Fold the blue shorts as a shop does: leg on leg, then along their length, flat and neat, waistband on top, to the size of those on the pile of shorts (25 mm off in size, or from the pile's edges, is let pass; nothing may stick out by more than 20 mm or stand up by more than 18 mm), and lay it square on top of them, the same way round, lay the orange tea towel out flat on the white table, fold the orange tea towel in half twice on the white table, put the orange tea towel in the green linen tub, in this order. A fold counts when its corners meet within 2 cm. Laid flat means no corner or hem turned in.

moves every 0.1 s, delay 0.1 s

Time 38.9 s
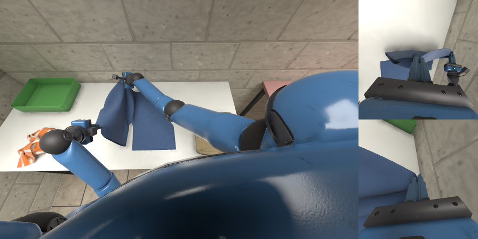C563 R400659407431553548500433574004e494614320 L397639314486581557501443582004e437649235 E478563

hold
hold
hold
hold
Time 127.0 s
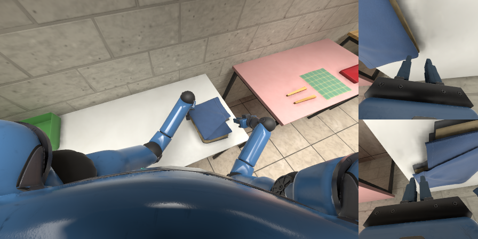C562 R592683349480582554406500466013e559650252 L512682370506594534401500516036e466642285 E505562

R500477499e500479500 L500477500e500479500
R500476499e500480500 L499475499e500480500
R500477500e500480500 L499477500e500480500
R500479500e500480500 L500479500e500480500
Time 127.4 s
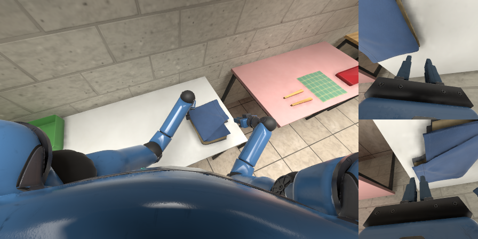C562 R593682349480582554406500466013e559650253 L512681371506594534401500516036e466642285 E505562

R500481500e500480500 L500480500e500480500
R500482500e500480500 L500481500e500480500
R499486500e499480499 L500487500e499481499
Re499488499 L500494499e499489499
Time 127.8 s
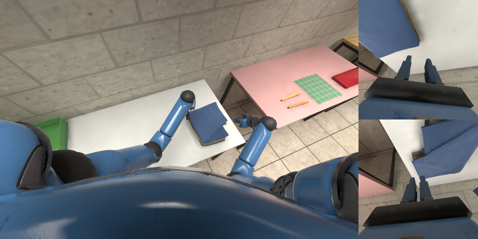C562 R593683349480582554406500466013e559650253 L512681371506594534401500516036e466642285 E505562

R500499499
L500500500
hold
hold
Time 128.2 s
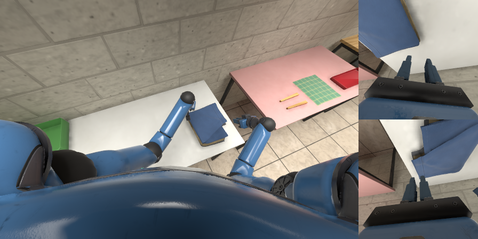C562 R592684349480582554406500466013e559649252 L512683371506594534401500516036e466641285 E505562

R494497498498502500503 L488498496
R487495495497504499508 L474496491499499500503
R481494492495506499500 L462495486
R478493491494508499514 L455494483498499500505
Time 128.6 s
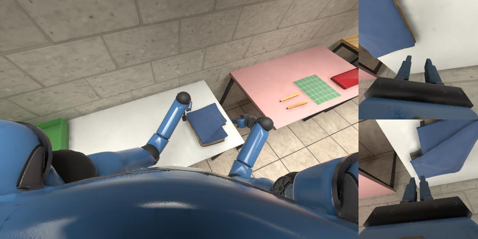C562 R589683347483584552405499470013e557649251 L505682368505594533401500516036e463643282 E505562

R476493491494508499500 L452494482498499500500
R476493491494508499505 L452495483498498500507
R477494491493508499500 L453495484
R478494491493508500505 L453494484498499501500
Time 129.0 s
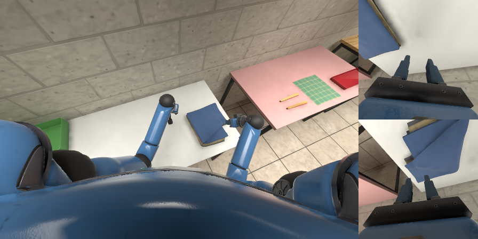C562 R579680343491589545402499483033e555650247 L484679361505595531401501514043e454647273 E505562

R477494491493508500500 L453495483498498501500
R477493491493508499506 L452495483498498501504
R477493491494508499500 L452494483498498501500
R476493491494508499504 L453494483
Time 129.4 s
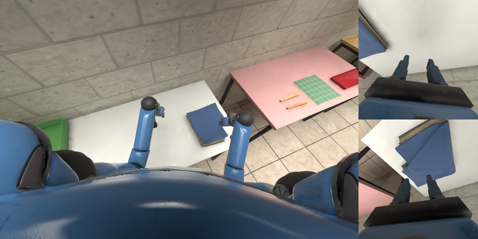C562 R568677339497593536400499496044e553650245 L463677353504596529401501512047e448649264 E505562

R478494492494507500500 L457495485498499501500
R481494493495506500500 L461496487498499501503
R485495494495505500500 L469496489
R489497495496504500500 L478497492499499500500
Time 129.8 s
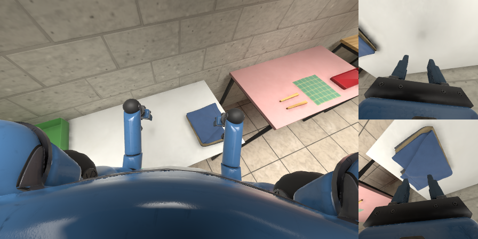C562 R559674336502596528400500506048e553650246 L444675347503596527401501510050e445650258 E505562

L488498496
R499499499500500500503 L496500499
R500499500500500500500
R500500500
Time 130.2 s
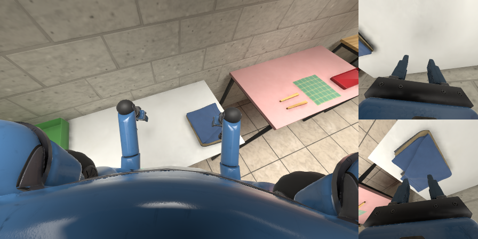C562 R557674335503596526400500509048e553650247 L440674345503596526400501510050e445650257 E505562

hold
hold
hold
B500501500
B499503501
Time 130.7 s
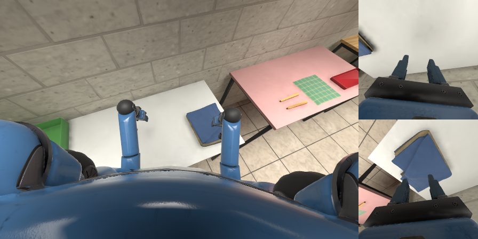C562 R557674335503597526400500509051e553650247 L440674345503597526400501509050e445650257 E505562

B498506502
B496510504
B495514505
B494517506
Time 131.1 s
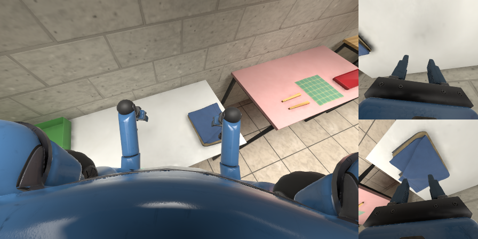C562 R557674335502597526400500509051e553650247 L440674345503597526400500509050e445650257 E505562

B494519507
B492522508
B491526509
B490529510
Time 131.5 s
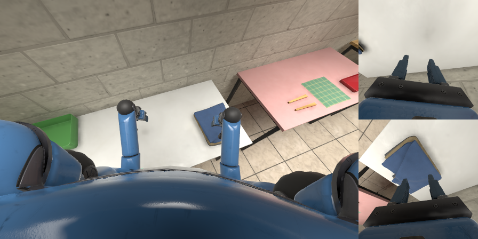C562 R557674335502597526400500509051e554650247 L440674345503597526400501509050e446650258 E505562

B489531511
B488534512
B487536513
B486538514
